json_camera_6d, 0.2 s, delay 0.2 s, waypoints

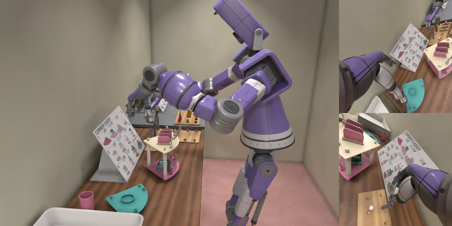R -100 43 1763, 2 95 31, -72 23 -65, 31, tips 14 24 125, 24 70 125, 6 70 126, -10 41 66. L -115 17 1186, 1 95 32, 73 21 -65, 96, tips 15 12 123, 24 -105 124, 6 -106 125, -10 -41 66. Base. Camera 1566, -1 -95 -32
{"right": {"position": [-0.100, 0.043, 1.763], "rotation": [0.691, 0.205, -0.693, -0.723, 0.227, -0.653], "gripper": 0.031, "thumb": [0.014, 0.024, 0.125], "index": [0.024, 0.070, 0.125], "middle": [0.006, 0.070, 0.126], "ring": [-0.010, 0.041, 0.066]}, "left": {"position": [-0.115, 0.017, 1.186], "rotation": [0.678, -0.241, 0.694, 0.735, 0.210, -0.645], "gripper": 0.096, "thumb": [0.015, 0.012, 0.123], "index": [0.024, -0.105, 0.124], "middle": [0.006, -0.106, 0.125], "ring": [-0.010, -0.041, 0.066]}, "base": [0.000, 0.000, 0.000]}

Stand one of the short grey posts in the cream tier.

{"right": {"position": [-0.114, 0.064, 1.808], "rotation": [0.612, 0.241, -0.753, -0.791, 0.205, -0.577], "gripper": 0.031, "thumb": [0.015, 0.024, 0.125], "index": [0.024, 0.070, 0.125], "middle": [0.006, 0.070, 0.126], "ring": [-0.010, 0.041, 0.065]}, "left": {"position": [-0.115, 0.017, 1.187], "rotation": [0.678, -0.239, 0.695, 0.735, 0.212, -0.644], "gripper": 0.096, "thumb": [0.015, 0.011, 0.123], "index": [0.024, -0.106, 0.124], "middle": [0.006, -0.106, 0.125], "ring": [-0.010, -0.041, 0.065]}, "base": [-0.001, 0.000, 0.000]}
